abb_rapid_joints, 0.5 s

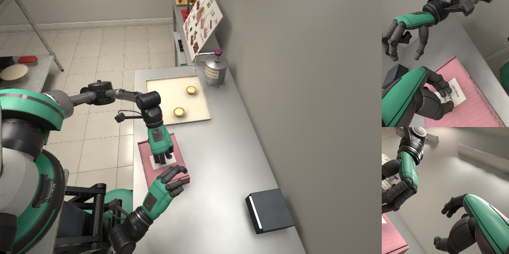R joints 14 31 -28 135 7 -22 10, 485 -8 155, 79 43 -45, 25 44 86, 49, tips 15 15 124, 23 79 125, 7 79 125, -10 40 66, -21 39 60. L joints 49 49 -32 120 87 -84 -27, 420 118 79, 1 0 -100, -18 98 0, 14, tips 15 -32 125, 24 -61 125, 6 -61 125, -9 -40 66, -21 -39 60. Torso joints 230. Base. Camera 467 -220 740, 12 56 -82, 99 -16 3
T_ROB_R: MoveAbsJ [14.2,30.8,-28.1,134.5,7.3,-22.5,10.2], vmax, fine, tool0;
T_ROB_R: g_MoveTo 49.3;
T_ROB_R: Set_thumb [14.7,14.5,124.1];
T_ROB_R: Set_index [23.4,78.8,125.1];
T_ROB_R: Set_middle [6.6,78.8,124.9];
T_ROB_R: Set_ring [-9.6,39.8,65.7];
T_ROB_R: Set_little [-21.4,38.9,59.5];
T_ROB_L: MoveAbsJ [49.1,48.9,-32.2,119.5,87.0,-84.5,-26.7], vmax, fine, tool0;
T_ROB_L: g_MoveTo 14.0;
T_ROB_L: Set_thumb [15.3,-32.1,124.5];
T_ROB_L: Set_index [23.6,-61.0,125.5];
T_ROB_L: Set_middle [6.2,-61.1,125.3];
T_ROB_L: Set_ring [-9.5,-40.0,66.2];
T_ROB_L: Set_little [-20.8,-39.0,59.8];
Set_torso [230.4];
Set_base [0.0,0.0,0.0];

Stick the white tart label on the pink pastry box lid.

T_ROB_R: MoveAbsJ [14.3,30.7,-28.2,134.4,7.3,-22.5,10.2], vmax, fine, tool0;
T_ROB_R: g_MoveTo 49.0;
T_ROB_R: Set_thumb [14.8,15.1,124.1];
T_ROB_R: Set_index [23.3,78.9,125.1];
T_ROB_R: Set_middle [6.6,78.9,124.8];
T_ROB_R: Set_ring [-9.6,39.8,64.9];
T_ROB_R: Set_little [-21.3,38.9,59.6];
T_ROB_L: MoveAbsJ [47.1,50.5,-31.5,124.3,86.9,-83.5,-23.8], vmax, fine, tool0;
T_ROB_L: Set_thumb [14.7,-31.9,124.5];
T_ROB_L: Set_index [23.6,-61.5,125.7];
T_ROB_L: Set_middle [6.3,-61.7,124.8];
T_ROB_L: Set_ring [-9.5,-39.9,66.2];
T_ROB_L: Set_little [-21.4,-39.0,59.9];
Set_base [0.1,0.0,0.0];
